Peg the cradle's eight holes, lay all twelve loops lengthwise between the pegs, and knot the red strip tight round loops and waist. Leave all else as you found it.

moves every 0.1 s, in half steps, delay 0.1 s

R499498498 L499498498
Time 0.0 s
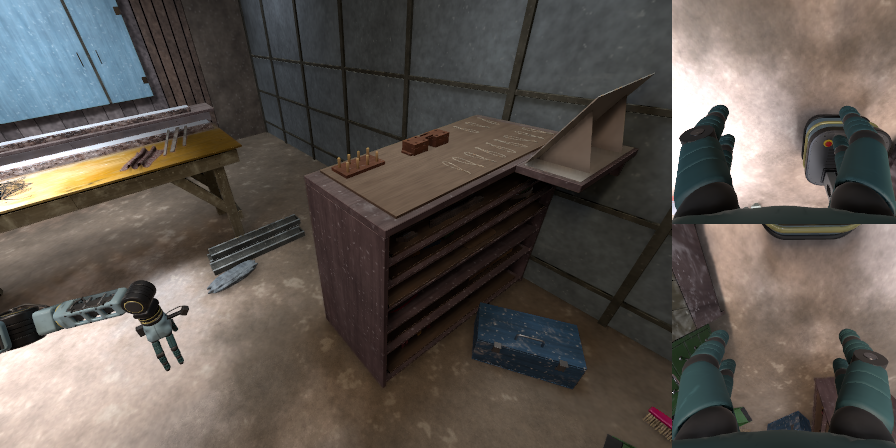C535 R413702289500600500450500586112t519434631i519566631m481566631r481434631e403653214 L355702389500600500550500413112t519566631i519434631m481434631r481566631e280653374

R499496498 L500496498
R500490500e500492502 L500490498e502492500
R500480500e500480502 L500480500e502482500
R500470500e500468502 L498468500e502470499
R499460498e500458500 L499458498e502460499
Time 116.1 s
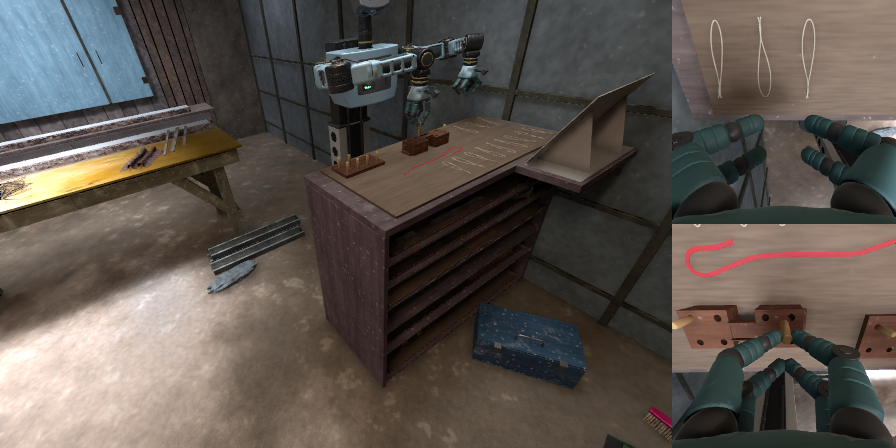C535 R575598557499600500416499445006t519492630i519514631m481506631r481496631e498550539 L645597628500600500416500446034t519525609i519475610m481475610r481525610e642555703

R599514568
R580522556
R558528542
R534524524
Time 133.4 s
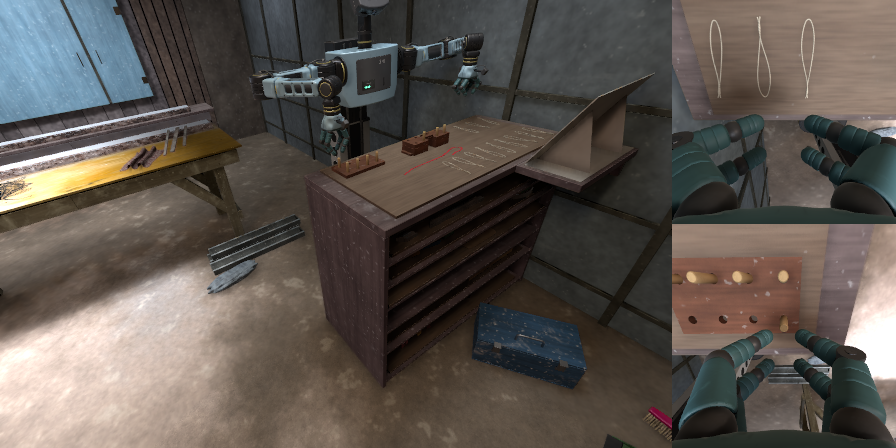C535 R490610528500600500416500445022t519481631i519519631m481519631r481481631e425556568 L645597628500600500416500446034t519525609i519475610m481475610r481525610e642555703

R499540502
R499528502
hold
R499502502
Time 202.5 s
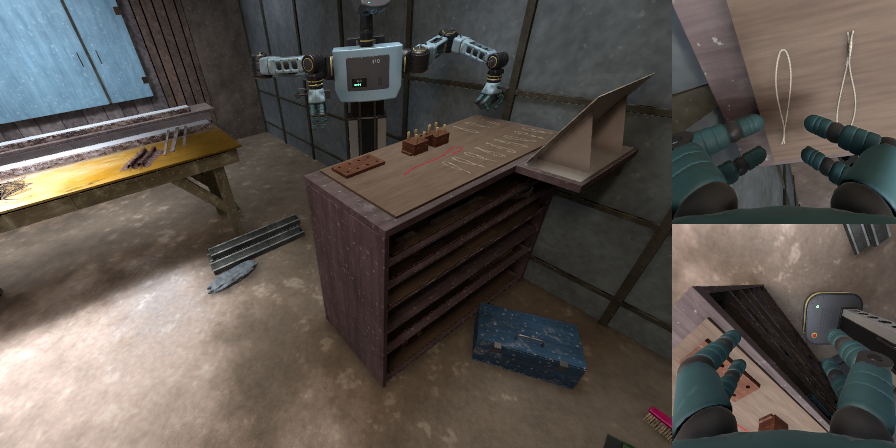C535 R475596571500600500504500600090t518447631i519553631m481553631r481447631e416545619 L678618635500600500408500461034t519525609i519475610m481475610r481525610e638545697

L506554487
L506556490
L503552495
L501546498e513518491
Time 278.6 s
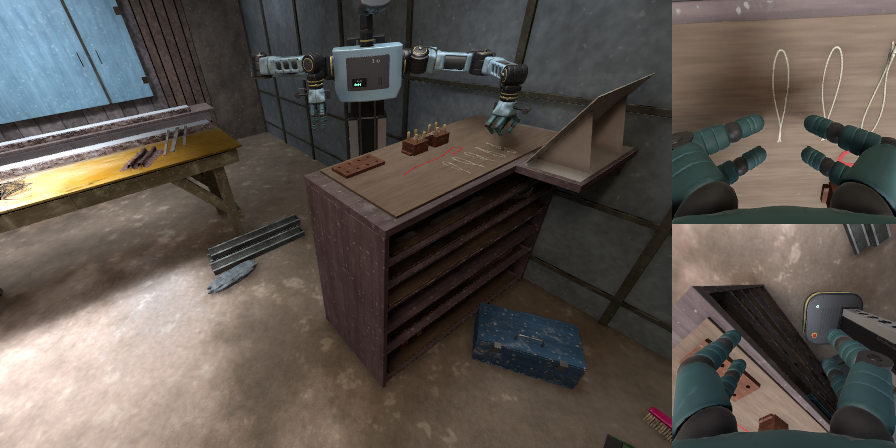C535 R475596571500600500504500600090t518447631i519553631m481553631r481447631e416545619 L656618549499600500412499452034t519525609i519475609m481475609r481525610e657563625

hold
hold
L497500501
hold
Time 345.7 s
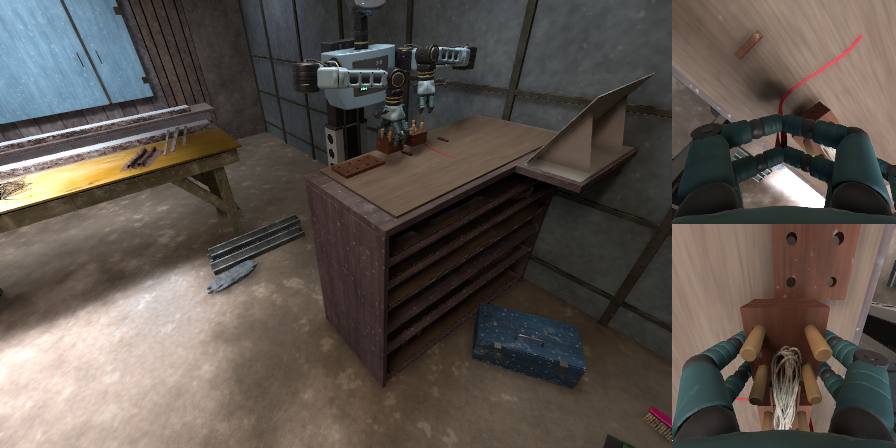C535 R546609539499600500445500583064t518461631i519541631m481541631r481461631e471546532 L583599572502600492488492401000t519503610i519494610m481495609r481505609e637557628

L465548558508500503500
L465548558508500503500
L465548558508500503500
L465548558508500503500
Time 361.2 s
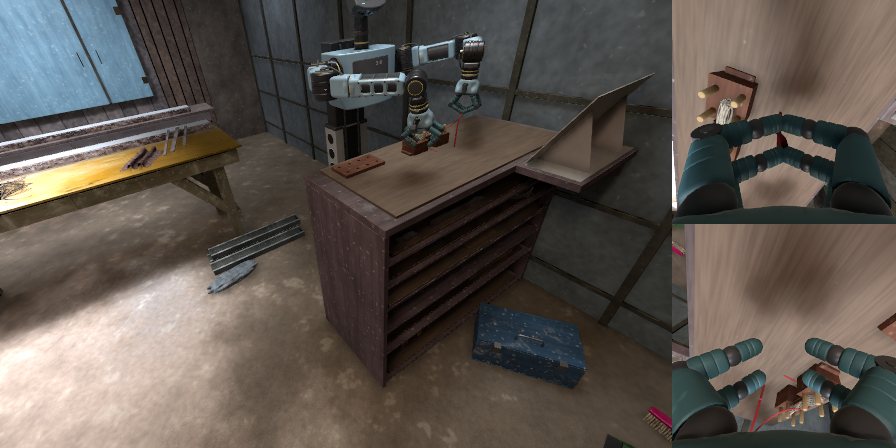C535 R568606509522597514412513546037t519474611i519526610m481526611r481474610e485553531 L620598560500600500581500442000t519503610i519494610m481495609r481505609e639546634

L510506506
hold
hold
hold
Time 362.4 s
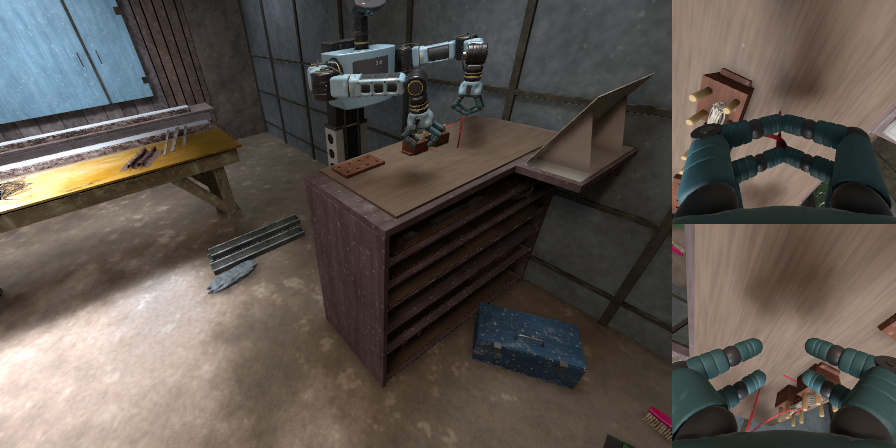C535 R569606509522597514412513546037t519474611i519526610m481526611r481474610e485553531 L623599561500600500585500447000t519503610i519494610m481495609r481505609e640547636

Rt500504498i500495498m500496498r500505498 L496510495500526500500
Rt500504499i500497499m500498499r500503499 L495522490500552500500
Rt500505498i500493497m500493497r500507497 L488528485500572500500
Rt500505500i500495500m500498500r500505500 L481526485498576499500e491506477
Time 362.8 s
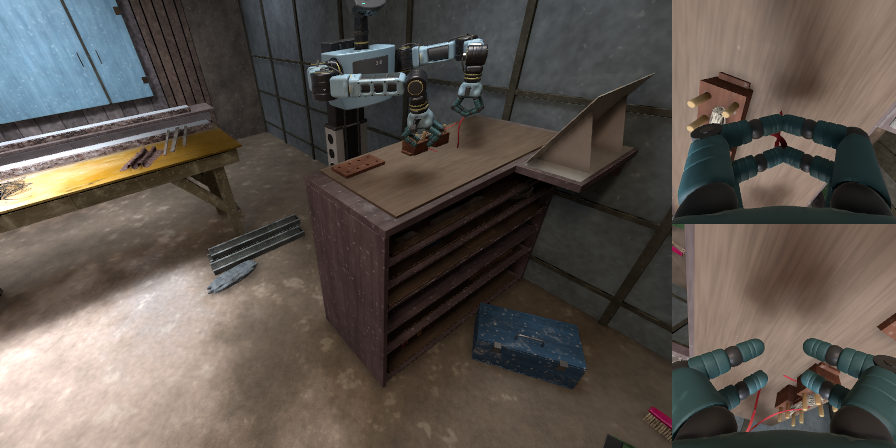C535 R568605509522597514412513546031t519476609i519524609m481524610r481476609e485553531 L623601560500600500578501437000t519503610i519494610m481495609r481505609e640547635

Rt500505500i500495500m500495500r500505500 L471522486498576499500
Rt500505500i500496500m500495500r500504500 L464518489498576499500
Rt500502500i500498500m500496500r500502500 L459516490500576500500
Rt500506496i500491494m500491494r500509494 L459516490500578500500
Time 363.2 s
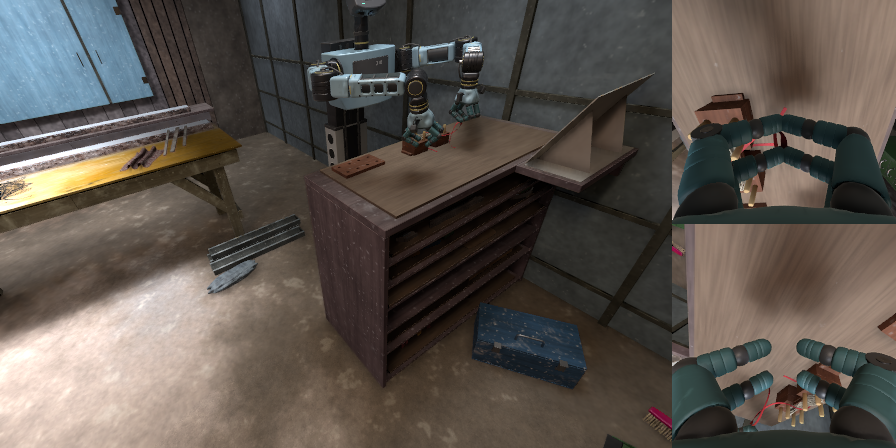C535 R569606509522597514412513546020t519482609i519518609m481519609r481482609e485553531 L619605557500600500541500409000t519503610i519494610m481495609r481505609e638549632

Rt500501500i500499500m500499500r500501500 L459516490500578500500
Rm500500501 L457518489499576502500
L457518489499576502500
L457518489499574502500
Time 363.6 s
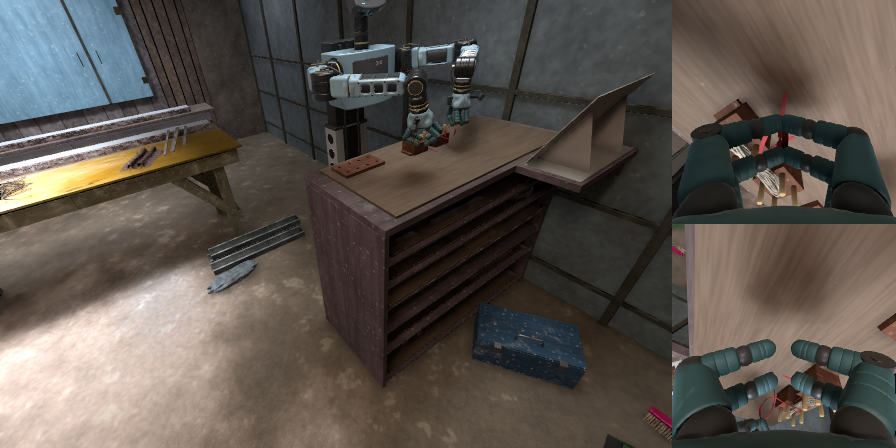C535 R568606509522597514412513546014t519485608i519515608m481515608r481485608e485553531 L611608555500600501495501400000t519503610i519494610m481495609r481505609e636550628

L457520489500570500500
L456522486498564499500
L455524485498558499500
L455524485500556500500
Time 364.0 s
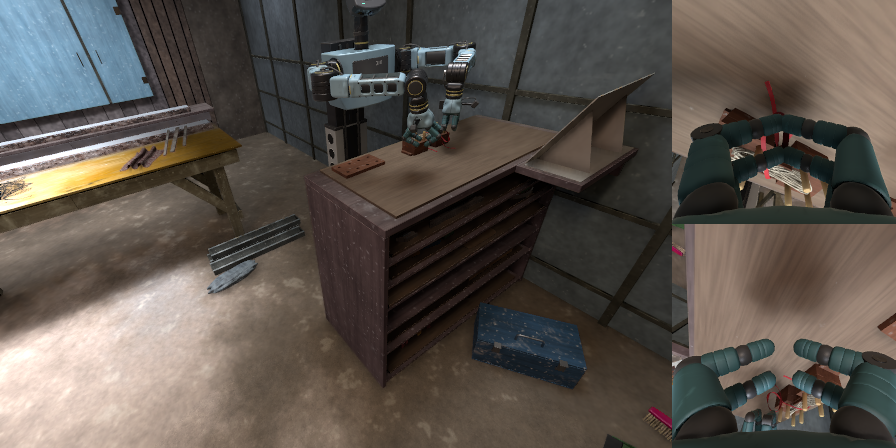C535 R568606509522597514412513546016t519484609i519516609m481516609r481484609e485553531 L604612553500600500454500411000t519503610i519494610m481495609r481505609e634552623

L455526485500556500500
L458526485499556502500
L459526483499552502500
L461528480499544502500
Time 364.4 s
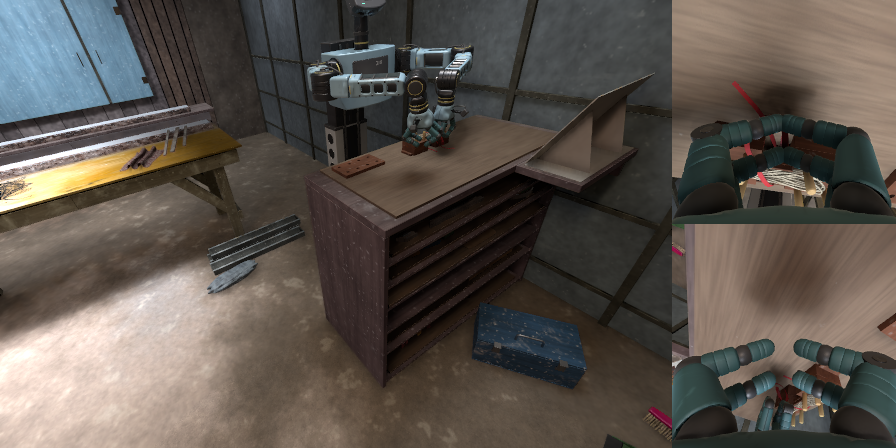C535 R568606509522597514412513546016t519484609i519516609m481516609r481484609e485553531 L596617550500600501426501432000t519503610i519494610m481495609r481505609e630555618

L466530476500530500500
L474534474
L486536477498496499500
L499536483497480501500
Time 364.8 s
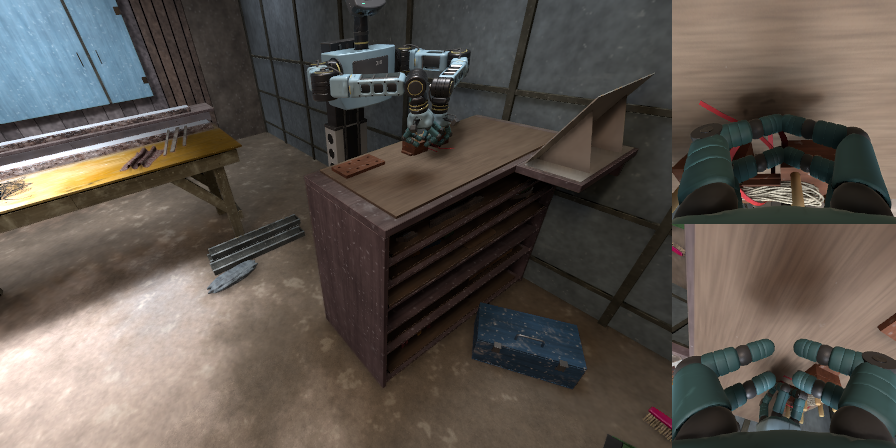C535 R568606509522597514412513546016t519484609i519516609m481516609r481484609e485553531 L590622545500600501414501449000t519503610i519494610m481495609r481505609e625558613

L515536491497462501500
L527534496498454499500r500481480
L523522498498462499500t500492491i500515485m500514486r500487486
L512510500t500503497i500502494m500501495r500500495
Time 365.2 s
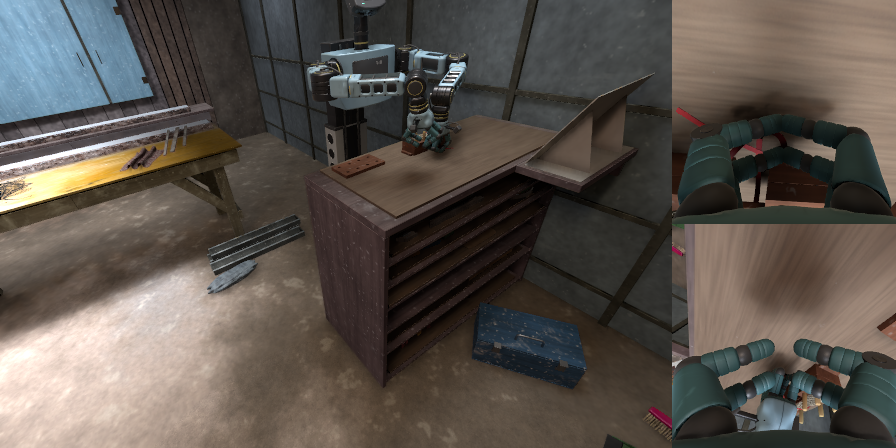C535 R568606509522597514412513546016t519484609i519516609m481516609r481484609e485553531 L592629543500600500424500435000t519503610i519494610m481495609r481505609e623561611

Lt500512499i500491498m500490499r500510499
Lt500511500i500490500m500488500r500511500
Lm500490502
Lm500496501
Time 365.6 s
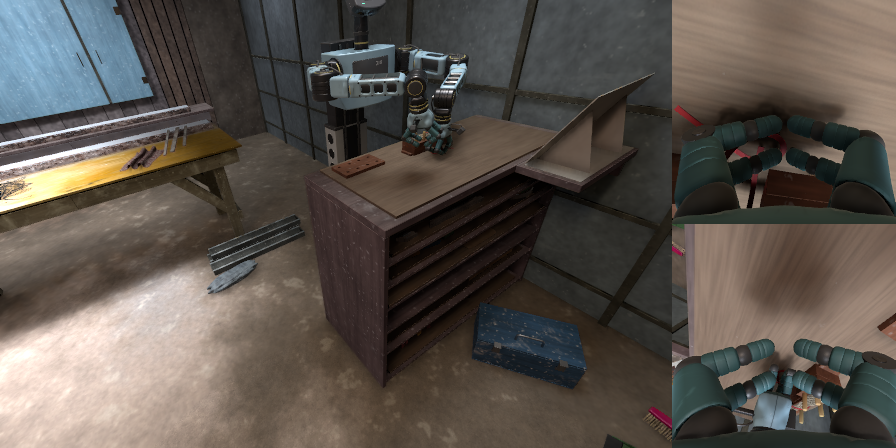C535 R568606509522597514412513546016t519484609i519516609m481516609r481484609e485553531 L593630542500600500430500428008t519513608i519488608m481488608r481512608e623562612

hold
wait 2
L501496503
L501478503
L501456503r500499500
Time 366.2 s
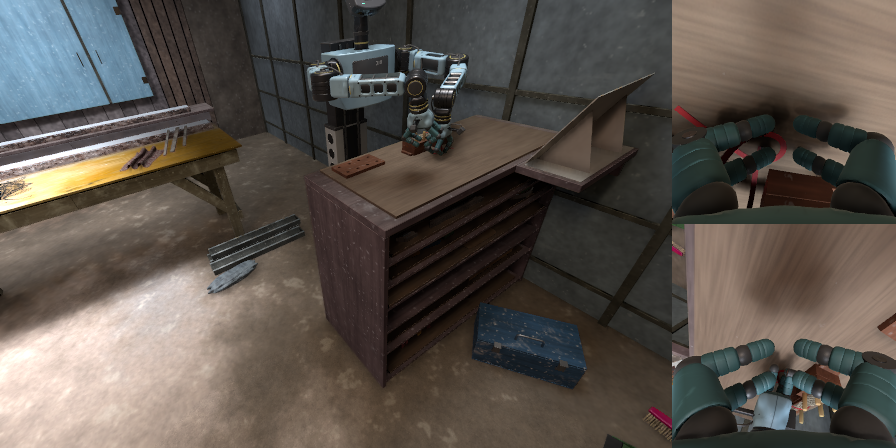C535 R568606509522597514412513546016t519484609i519516609m481516609r481484609e485553531 L593630542500600500430500428015t519516609i519484609m481484609r481517609e623562612

L505438508
L508430517500502500500
L514428530502504501500e523458524
L518424542502506501500e531460534
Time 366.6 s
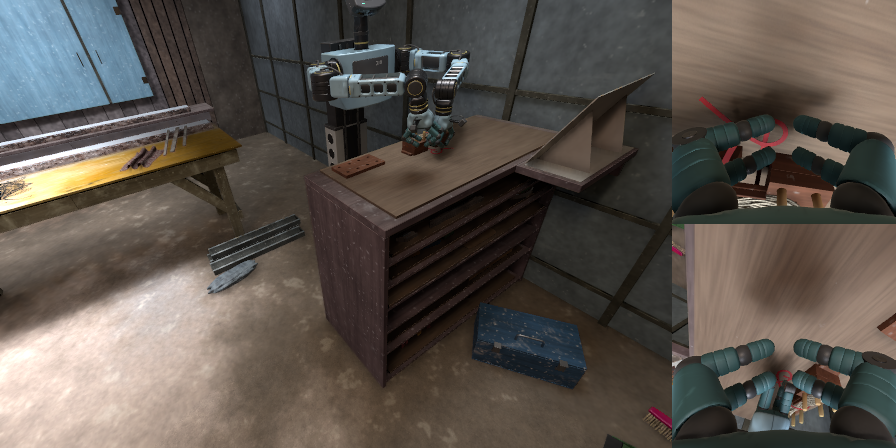C535 R568606509522597514412513546016t519484609i519516609m481516609r481484609e485553531 L594621543500600500430500429015t519516609i519484609m481484609r481516609e625558613

L522424552502508501500e534460540
L522426552e532470542
L516448539500504500500
hold
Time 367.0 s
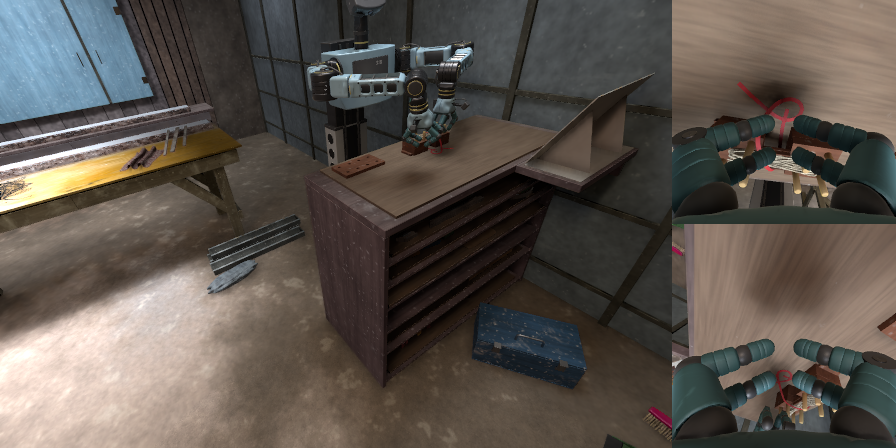C535 R568606509522597514412513546016t519484609i519516609m481516609r481484609e485553531 L597608551500600500427499431015t519516609i519484609m481484609r481516609e631551620

hold
R499500502
hold
hold
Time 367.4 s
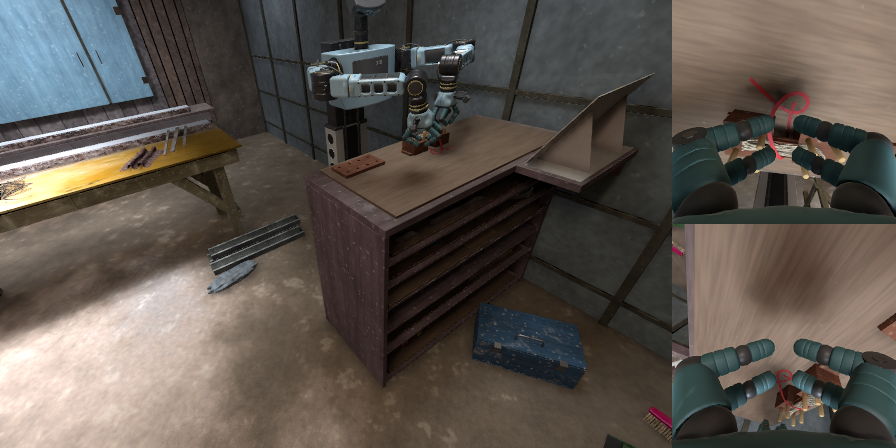C535 R568606509522597514412513546016t519484609i519516609m481516609r481484609e485553531 L598605553500600499427499432015t519516609i519484609m481484609r481516609e633549622

hold
R500498504
R500498504
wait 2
L525508506500476500500
L550518508500452500500
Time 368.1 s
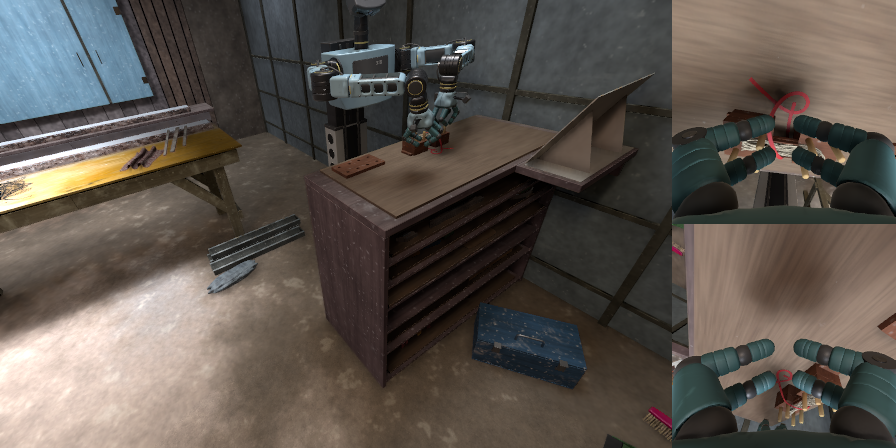C535 R569606509522597514412513546016t519484609i519516609m481516609r481484609e485553531 L598605553500600500427500432015t519516609i519484609m481484609r481516609e632549622

L570526509500434500500
R501498503 L576528508500430500500
L571530507501430498500
L561534508501434498500
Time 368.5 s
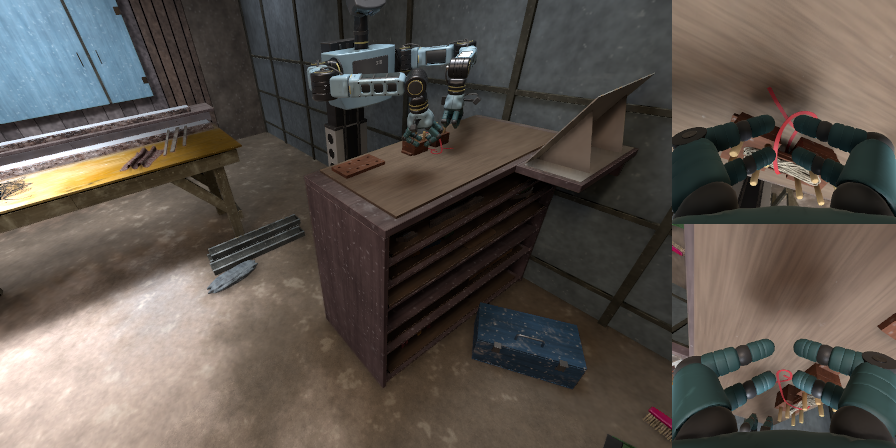C535 R569605509522597514412513546016t519484609i519516609m481516609r481484609e485553531 L608609554500600500453500412015t519516609i519484609m481484609r481516609e635551626

L546546506501452498500
L532558506500474500500
L517566504
L508566503
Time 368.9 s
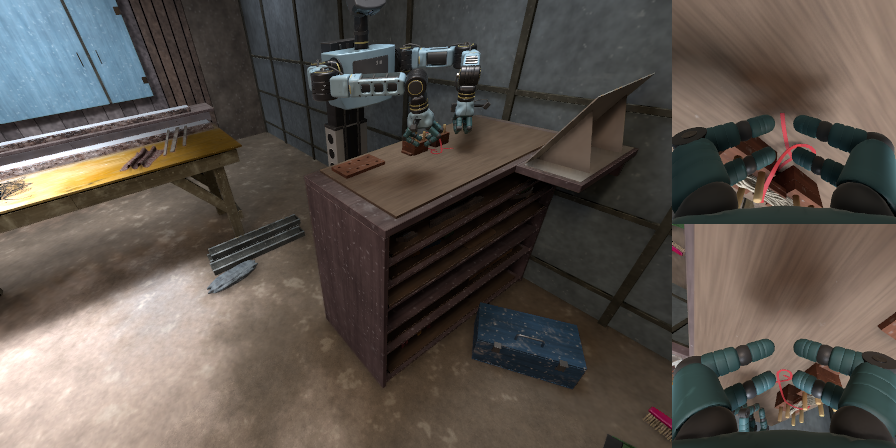C535 R569605510522597514412513546016t519484609i519516609m481516609r481484609e485553531 L618617555500600501483501401015t519516609i519484609m481484609r481516609e637555628

L501558503
L498548503
L496540502
L499536502t500495500i500505500m500505500r500495500
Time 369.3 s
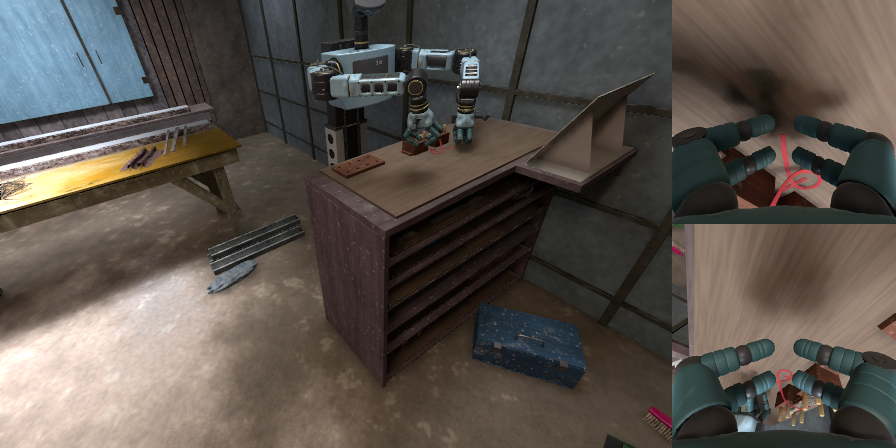C535 R569605509522597514412513546016t519484609i519516609m481516609r481484609e485553531 L619627555500600500484500401015t519516609i519484609m481484609r481516609e637559628

L499524502
Lt500495500i500505500m500505500
Lt500495500i500505500m500505500r500495500
Lt500496501i500504501m500504501
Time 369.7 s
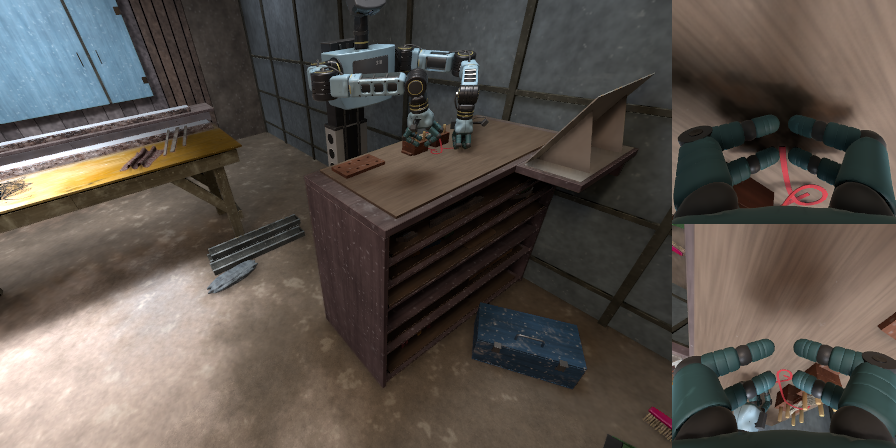C535 R569605510522597514412513546016t519484609i519516609m481516609r481484609e485553531 L619632555500600500484500401006t519511608i519489608m481489609r481511609e637561628

Lt500496501i500504501m500504501r500496501
Lt500496501i500504501m500504501r500496501
Lt500498498i500504497m500504497r500496497
Lt500492493i500512490m500512490r500488490
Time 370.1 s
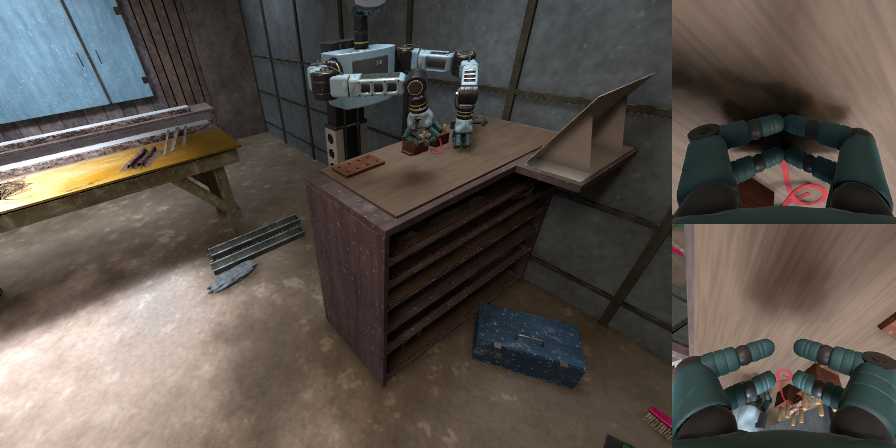C535 R568605510522597514412513546016t519484609i519516609m481516609r481484609e485553531 L619632555500600500484500401000t519506609i519493609m481493609r481507609e637561628

Lt500488488i500519482m500518482r500482482
Lt500487489i500519482m500519482r500481482
hold
Lt500488490
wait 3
L499498502
L499492502m500518482
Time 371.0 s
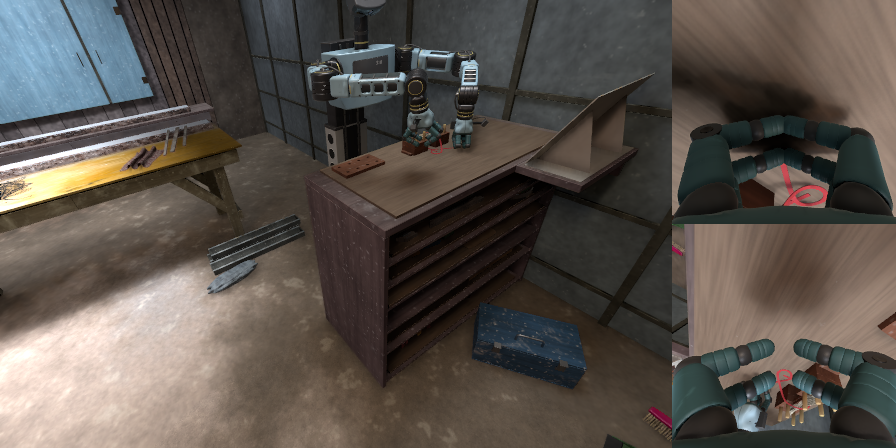C535 R569605509522597514412513546016t519484609i519516609m481516609r481484609e485553531 L619632555500600500484500401000t519504607i519495607m481495608r481505608e637561628

L499484502
Lr500482482
hold
hold
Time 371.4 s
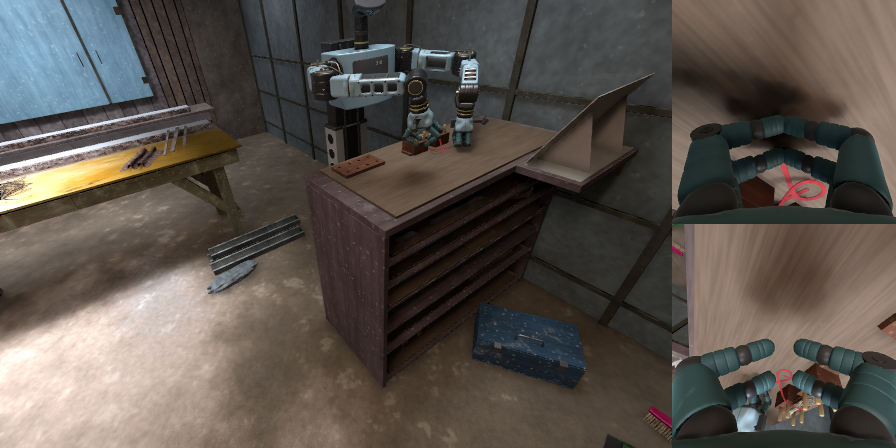C535 R569605509522597514412513546016t519484609i519516609m481516609r481484609e485553531 L619630555500600500484500401000t519504607i519495607m481495608r481505608e637561628

L499498502
hold
R501500506499498502500t500503500i500496500m500497500r500503500 L499498502499498502500
R511506516492486505500t500504498i500495497m500494497r500505497 L501498506500488512500
R521512530485474509500t500503500i500497500m500497500r500503500 L502498508500476522500
R531516541477464514500t500504498i500494497m500494497r500506497 L504498512502468530500
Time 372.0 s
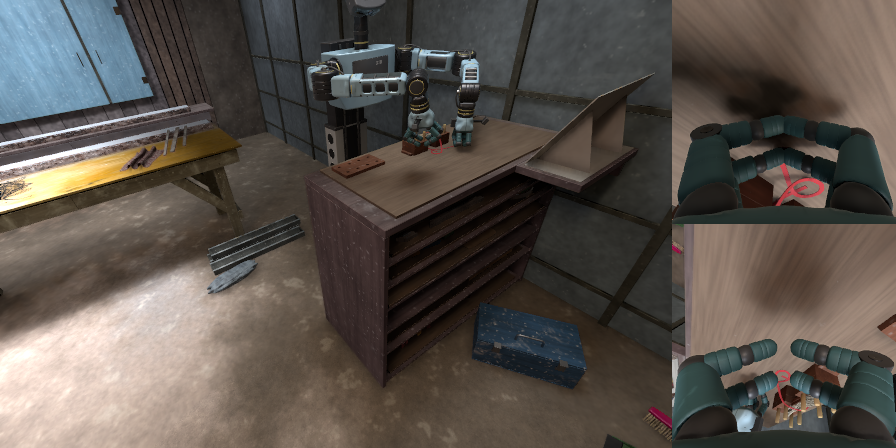C535 R570606511520597513410513542010t519487608i519513608m481512608r481487608e486553531 L619630555496600500487500401000t519504607i519495607m481495608r481505608e637561628

R536518544476460515500t500499501i500501501m500501501r500499501 L504500512501468532500
R534518543476460515500t500499501i500501502r500499502 L504498509501478524500
R532520542476460515500i500502502
R531518544476460515500m500501501 L499498502
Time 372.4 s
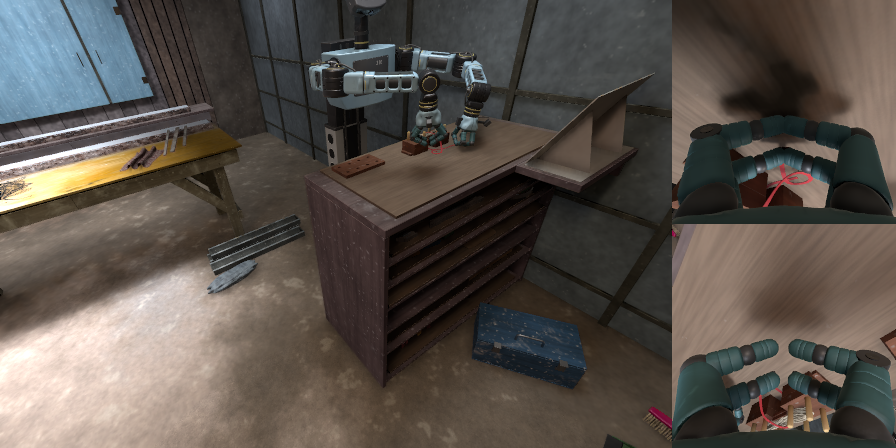C535 R576610518508600502402508518008t519488609i519512608m481512608r481488608e494552532 L619630557480598499504500400000t519504607i519495607m481495608r481505608e639563632

R531520544477460514500
R535522549484462511500
R539526554491466506500
R543528558499468502500
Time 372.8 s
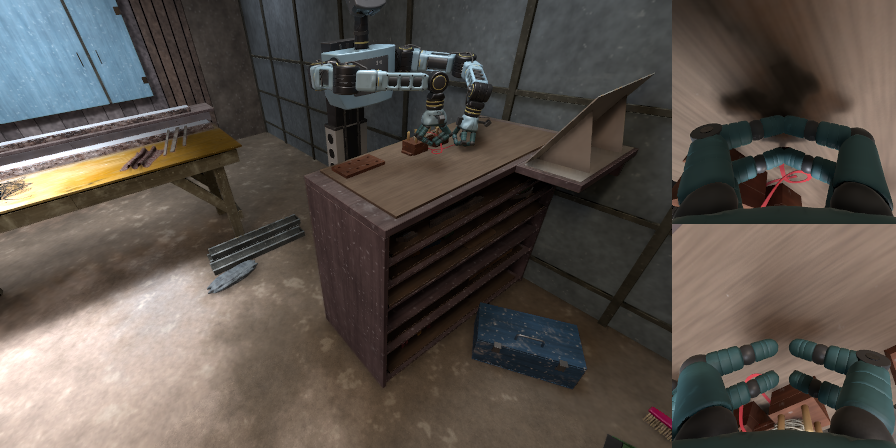C535 R582613525501600491400500494009t519487609i519512609m481513609r481487609e503551535 L619630557479598499505500400000t519504607i519495607m481495608r481505608e639564632

R546528558503468499500
R546528558504466500500
R545528560504466500500
R545528560504468500500
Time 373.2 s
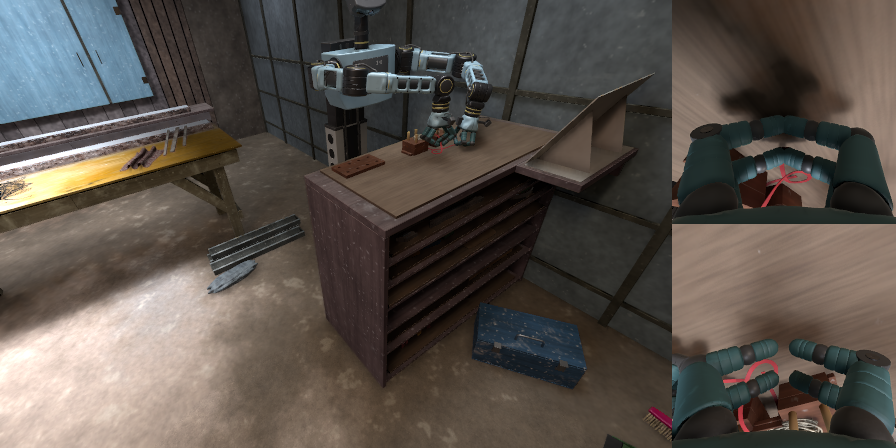C535 R590619535501600493404499474009t519487609i519512609m481513609r481487609e512554539 L619630557479598499505500400000t519504607i519495607m481495608r481505608e639564632

R543528556504470500500
R529520540503478499500
R515508521
hold
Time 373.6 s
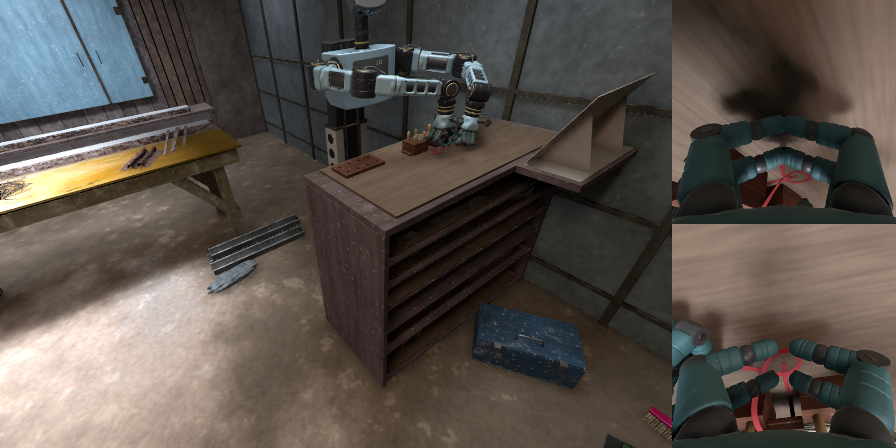C535 R597623544502600495409500458009t519487609i519512609m481513609r481487609e520557544 L619630557479598499505500400000t519504607i519495607m481495608r481505608e639564632

hold
hold
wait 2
R496500500 L496498502
R494500498
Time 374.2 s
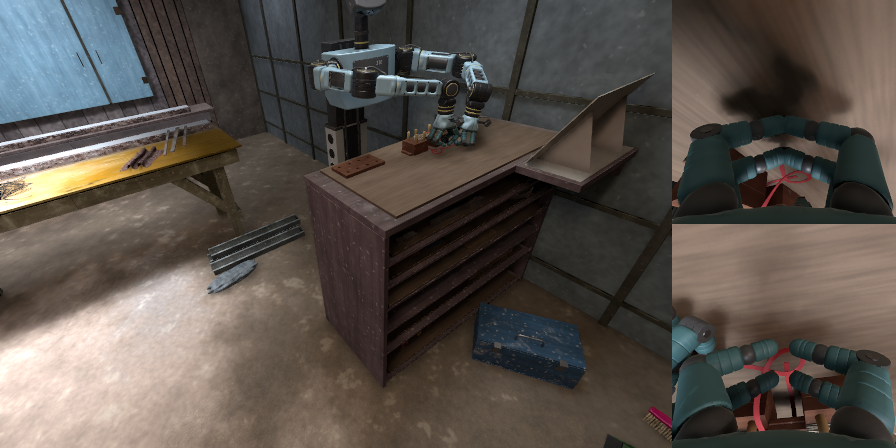C535 R597623544502600495409500458009t519487609i519512609m481513609r481487609e520557545 L619630557479598499505500400000t519504607i519495607m481495608r481505608e639564632

hold
hold
L497498501
hold
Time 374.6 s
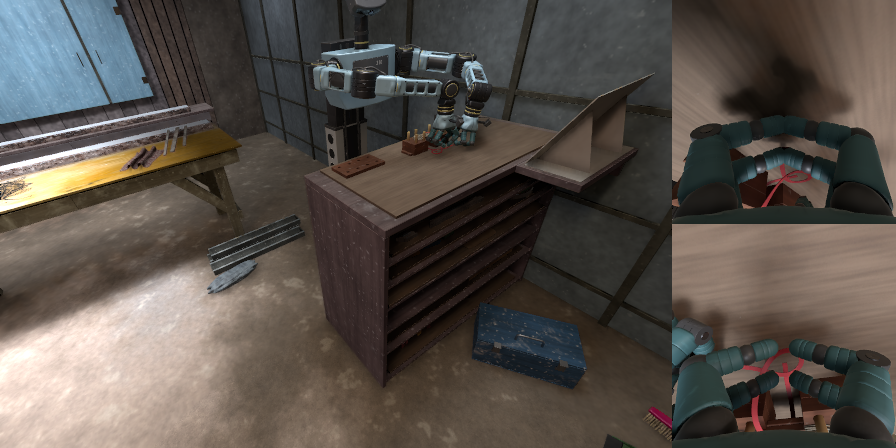C535 R597623544502600495409500458009t519487609i519512609m481513609r481487609e520557544 L619630557479598499505500400000t519504607i519495607m481495608r481505608e639564633

hold
R495510508503498502500 L501498503
R494522517507496504500 L502498504
R494530520508494503500
R495532518506496502500 L501500503
R495530511504498500500
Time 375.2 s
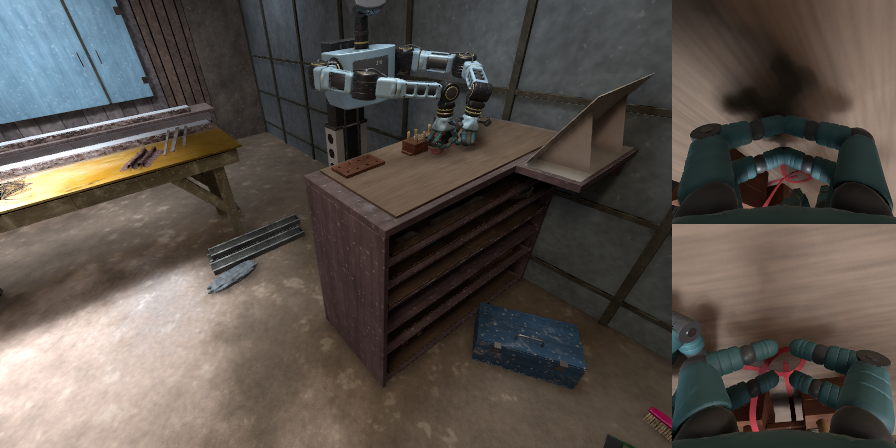C535 R597626546501600498410500456009t519487609i519512609m481513609r481487609e520559545 L620630557479598499505500400000t519504607i519495607m481495608r481505608e639564633

R494528506502498501500
R493518503
R492510502t500505500i500495500m500495500r500505500
R492504502
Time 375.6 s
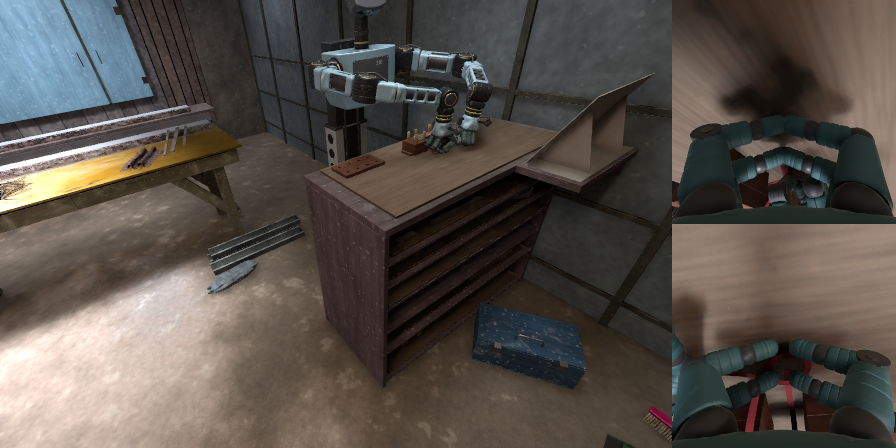C535 R596631547500600500411500455009t519487609i519512609m481513609r481487609e521562545 L620630557479598499505500400000t519504607i519495607m481495608r481505608e639564633

Rt500505500i500495500m500495500r500505500
Rt500505500i500495500m500495500r500505500
Rt500505500i500495500m500495500r500505500 L497498501
Rt500505500i500495500m500495500r500505500
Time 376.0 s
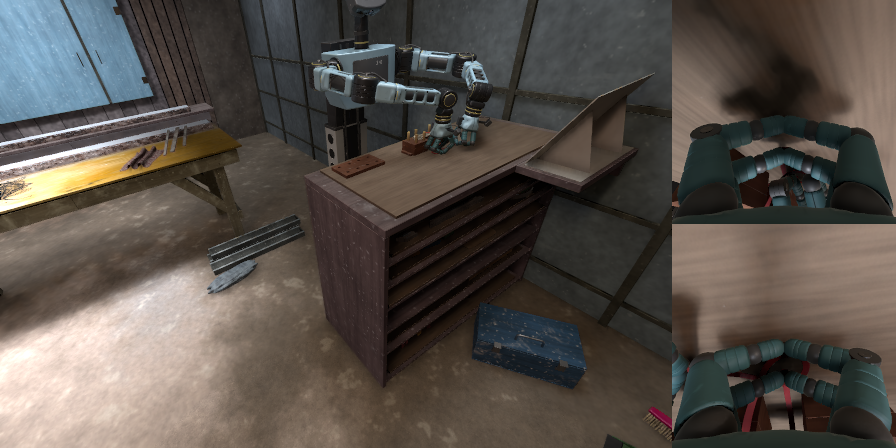C535 R596632548500600500411500454000t519493609i519507609m481507609r481493609e520562545 L620630557479598499505500400000t519504607i519495607m481495608r481505608e639564633

Rt500505500i500495500m500495500r500505500
Rt500505499i500494499m500494499r500506499
Rt500502498i500498498m500498498r500502498
Rt500508493i500489491m500489491r500511491
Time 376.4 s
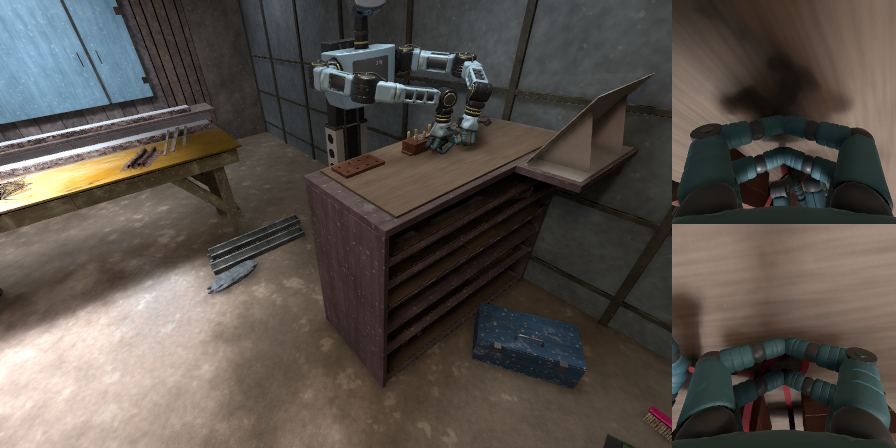C535 R596631548500600500411500454000t519495611i519507611m481506611r481494611e520562545 L620630557479598499505500400000t519504607i519495607m481495608r481505608e639564633

Rt500512488i500482483m500482483r500518483
Rt500515485i500478477m500479477r500521477
Ri500479478m500479478r500521478
Rt500514487
Ri500479479
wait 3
R497498501
R498484499
